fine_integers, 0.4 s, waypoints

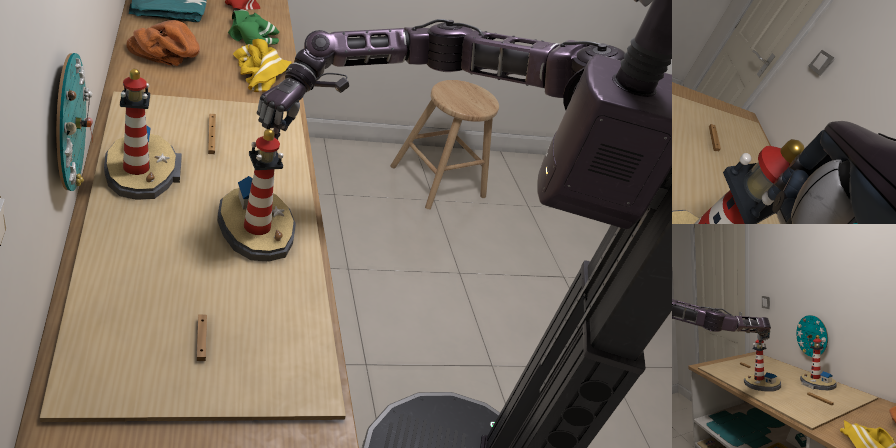R 620 -65 251, 5 33 -94, 33 88 33, 0, tips 18 37 68, 14 40 105, 5 37 63, -9 34 56, -19 32 50. Base. Camera 334 1066 1032, 9 -76 -64, -95 -25 17
62020,-6536,25139,-5376,-30404,-5380,0,1757,3675,6755,1439,4035,10466,505,3670,6272,-873,3401,5595,-1857,3239,5031,0,0,0

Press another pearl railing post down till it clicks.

62018,-6561,24746,-5213,-30379,-5258,0,1795,3671,6785,1352,4264,10541,507,3669,6263,-875,3402,5587,-1849,3240,5021,7,-1,0
